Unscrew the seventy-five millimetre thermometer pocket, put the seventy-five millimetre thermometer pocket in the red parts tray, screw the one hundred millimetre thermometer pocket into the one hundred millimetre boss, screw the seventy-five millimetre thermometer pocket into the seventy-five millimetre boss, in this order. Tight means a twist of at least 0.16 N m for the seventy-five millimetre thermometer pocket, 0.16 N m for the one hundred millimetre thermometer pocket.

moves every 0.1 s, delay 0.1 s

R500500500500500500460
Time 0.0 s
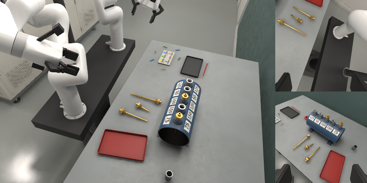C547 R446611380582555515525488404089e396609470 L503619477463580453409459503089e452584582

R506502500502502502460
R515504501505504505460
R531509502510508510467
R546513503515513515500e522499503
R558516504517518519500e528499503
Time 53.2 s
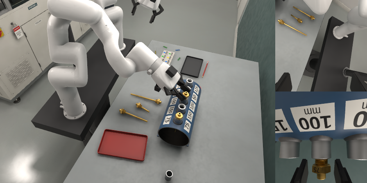C547 R548659389574550454553500585043e424594452 L503619477463580453409459503089e452584582

R500500500500500500461
hold
hold
hold
R500499499500499500500
R500498499500496500500
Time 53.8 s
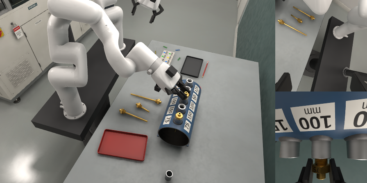C547 R548659389574550454553500585026e424595452 L503619477463580453409459503089e452584582

R500497499499492500500
R500497499500489500500
R500498499500489500500e497485466
hold
R501500502500497500500
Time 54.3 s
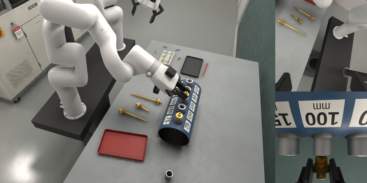C547 R548658388579550465541501591026e423589440 L503619477463580453409459503089e452584582

hold
hold
R500491500
R500481500
R500473500
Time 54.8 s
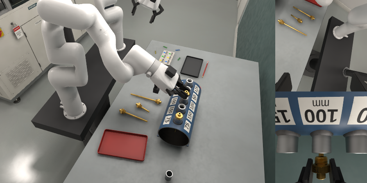C547 R548656389580550466539500592026e422588439 L503619477463580453409459503089e452584582

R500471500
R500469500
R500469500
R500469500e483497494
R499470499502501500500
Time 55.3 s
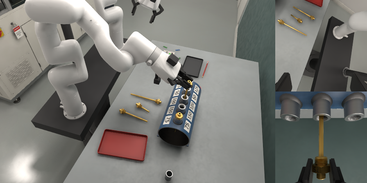C547 R548641389580550466539500592026e413587438 L503619477463580453409459503089e453584582

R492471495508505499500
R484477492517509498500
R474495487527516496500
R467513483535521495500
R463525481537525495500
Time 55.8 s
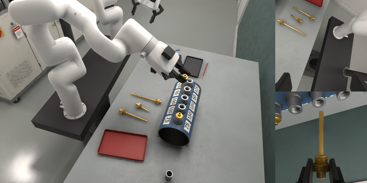C547 R540632385576556468554473580026e401586434 L503619477463580453409459503089e453584582

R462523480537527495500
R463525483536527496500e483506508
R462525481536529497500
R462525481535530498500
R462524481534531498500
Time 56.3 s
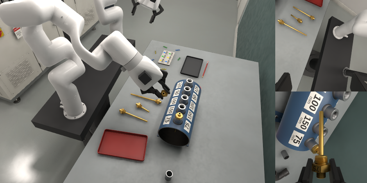C547 R521645375567570474574435515026e391588435 L503619477463580453409459503089e452584582

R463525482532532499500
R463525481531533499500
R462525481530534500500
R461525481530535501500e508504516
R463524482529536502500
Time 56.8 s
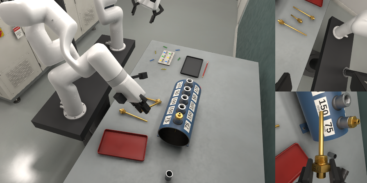C547 R502658366555581481558446439026e389591441 L502619477463580453409459503089e452584582

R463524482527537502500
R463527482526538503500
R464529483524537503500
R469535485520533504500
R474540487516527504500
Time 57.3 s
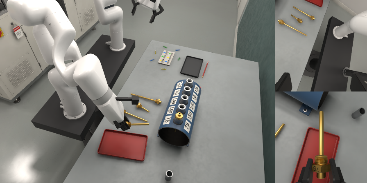C547 R483671357542590489503487401026e396591446 L503619477463580453409459503089e452584582

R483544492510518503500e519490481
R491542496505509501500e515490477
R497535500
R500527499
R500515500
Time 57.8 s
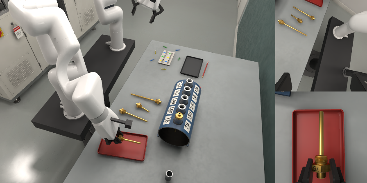C547 R477691354537593493481501402026e404586436 L503619477463580453409459503089e452584582

R500505500499500500500
hold
hold
R500500500
R500503500
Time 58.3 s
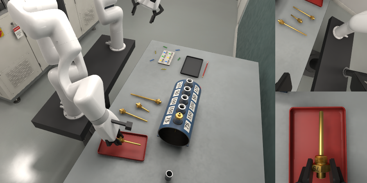C547 R477694354537593492481499402026e405585432 L503619477463580453409459503089e452584582

R499509500
R499515501
R498519501
R499518501
R499514500
